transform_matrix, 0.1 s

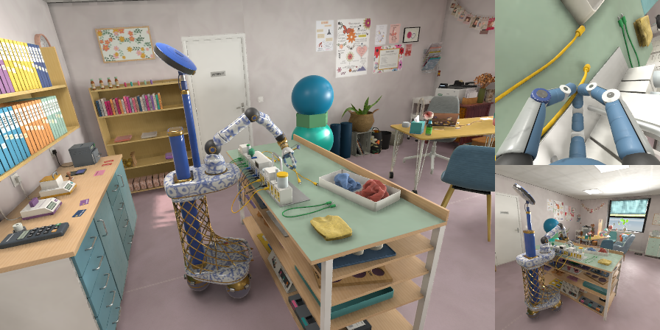R 591 -102 951, 10 -70 -71, -88 -40 27, 4, tips 0 -11 146, 7 4 146, -9 6 146. Base. Camera -78 -1723 1660, 19 91 -36, 97 -24 -8
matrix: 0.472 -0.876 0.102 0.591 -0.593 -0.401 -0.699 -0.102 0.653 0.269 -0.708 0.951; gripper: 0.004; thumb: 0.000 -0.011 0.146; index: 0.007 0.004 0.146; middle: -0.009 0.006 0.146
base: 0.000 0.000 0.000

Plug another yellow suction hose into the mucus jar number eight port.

matrix: 0.518 -0.849 0.103 0.591 -0.569 -0.431 -0.700 -0.089 0.639 0.304 -0.706 0.930; gripper: 0.000; thumb: 0.000 -0.006 0.145; index: 0.005 0.003 0.144; middle: -0.005 0.003 0.144
